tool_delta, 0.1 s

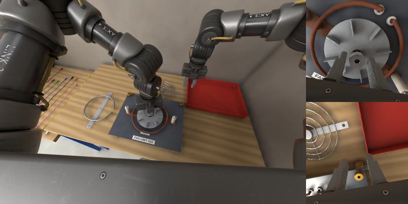R 202 422 416, 0 100 0, 97 0 -23, 36. L -16 456 253, 1 100 0, 99 -1 16, 39. Base. Head 3 55. Camera 583, 0 82 57, 100 0 0

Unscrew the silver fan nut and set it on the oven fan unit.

R500500500 L501500500500500551485 B500500500
